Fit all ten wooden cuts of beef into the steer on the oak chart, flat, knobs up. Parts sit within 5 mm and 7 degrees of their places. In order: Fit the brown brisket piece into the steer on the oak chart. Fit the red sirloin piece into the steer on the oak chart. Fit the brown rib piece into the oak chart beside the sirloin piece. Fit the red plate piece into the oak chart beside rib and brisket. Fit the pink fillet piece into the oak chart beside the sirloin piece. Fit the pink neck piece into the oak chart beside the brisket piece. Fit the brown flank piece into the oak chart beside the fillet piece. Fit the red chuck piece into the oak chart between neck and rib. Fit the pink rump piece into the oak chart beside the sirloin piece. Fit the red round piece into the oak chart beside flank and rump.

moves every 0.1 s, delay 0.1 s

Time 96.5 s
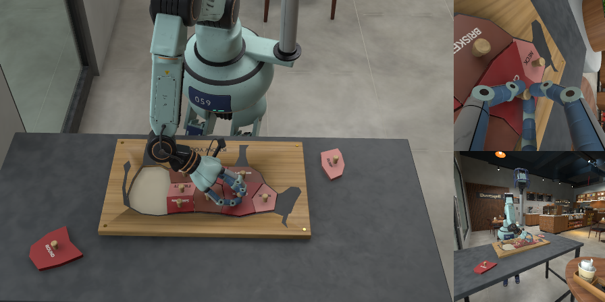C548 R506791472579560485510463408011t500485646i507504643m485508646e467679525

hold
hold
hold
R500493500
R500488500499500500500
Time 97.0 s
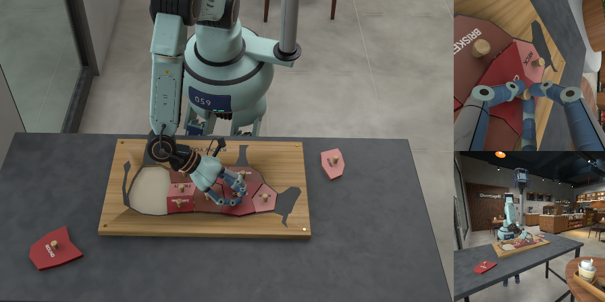C548 R506791472579560485510463408011t500485646i507504643m485508646e467679525

R500492501496499501500
R500500501494499502500
R500502500496499502500
hold
Rm507494496
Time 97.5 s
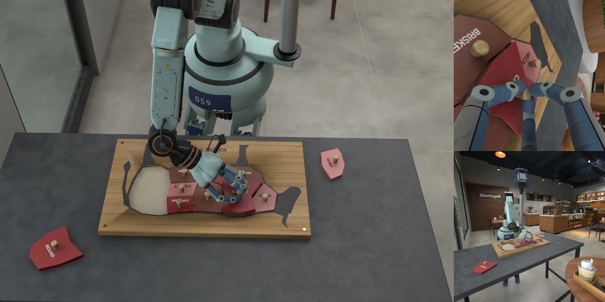C548 R506789472578560482512457410011t500485646i507504643m485508646e468676527

hold
hold
R500500500499500499500
R500501500
hold
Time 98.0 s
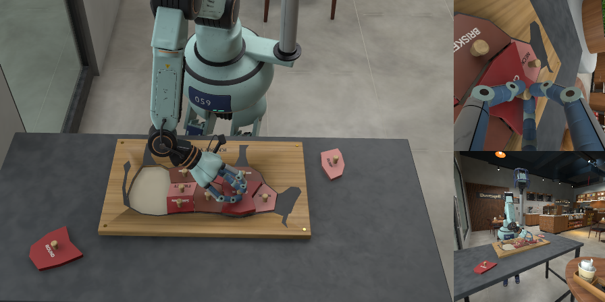C548 R506789472578560482512456411011t500485646i507504643m486508646e468676527

R500501500500501499500
R500503500
R499504501500500500500
R499504500
R500504500
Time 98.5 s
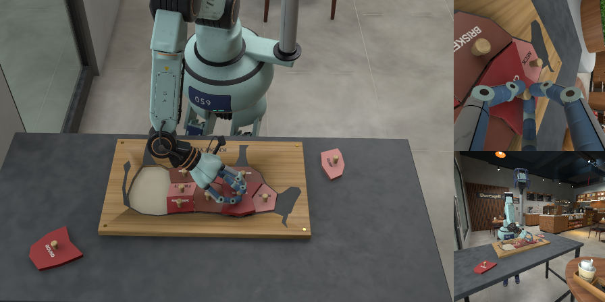C548 R506790472578559481511456411011t500485646i507504643m486508646e467677526

R501504500
R500504501
R500503501
R500502500
hold
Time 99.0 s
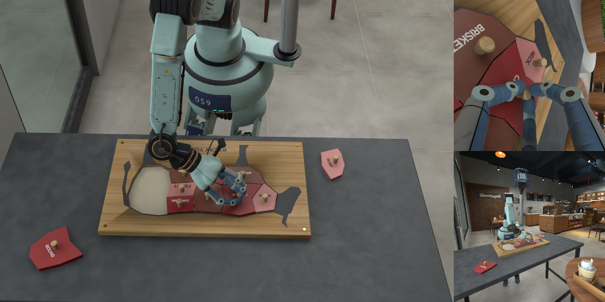C548 R506792472578559481511456411011t500485646i507504643m486508646e467679525

hold
hold
Rt500503499m504497498
R500499500t500499500m501500500
R500498500t500498500i502501500m498501500
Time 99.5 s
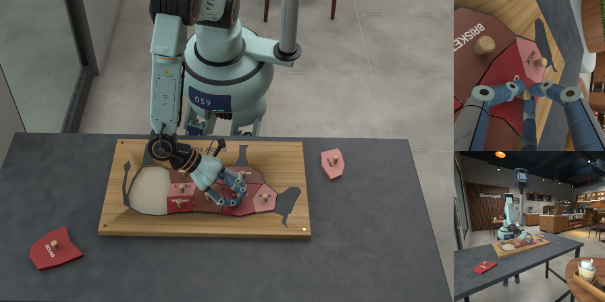C548 R506792472578559481511456411011t500485646i507504643m485509647e467679525

R500497500t500496500i504502501m496502500
R500493500t500494500i507504502m495502500
R501487501i508505503
R509484505500498500500i507504502m498501500
R519484510500496500500i506503502
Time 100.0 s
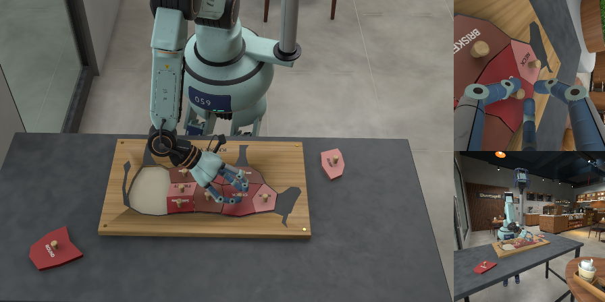C548 R506788473578559481511456411025t500478646i515509645m480511647e468676527

R530488516501495500500
R538493520501494500500
R543496523501493500500
R544497523501493500500
R545499523501492500500
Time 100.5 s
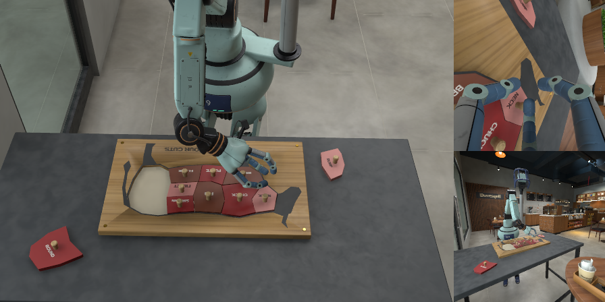C548 R526783483580560490521458412029t500477646i519511646m480511647e477669530

R544499523501492500500
R544500523501493500500
R543501523501493500500
R544501523501492500500
R543502523501493500500
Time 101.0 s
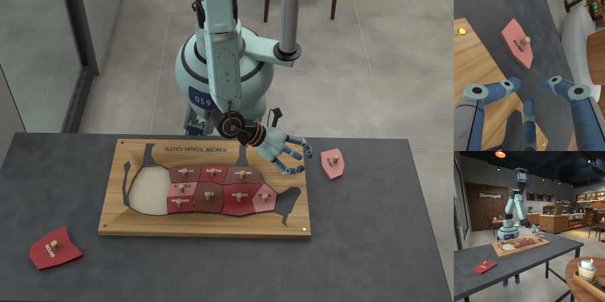C548 R550783496580560503534459415029t500477646i519511646m480511647e490667532

R540503521501494500500
R534504518501494500500
R528505514500495500500
R522506511500496500500
R514506507
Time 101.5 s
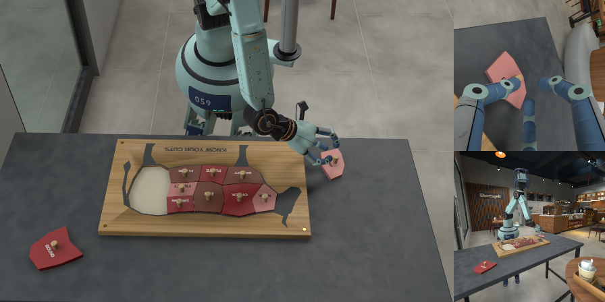C548 R569785506578561512543460419029t500477646i519511646m480511647e502668532

R507506504500499500500
R503504502
hold
hold
hold
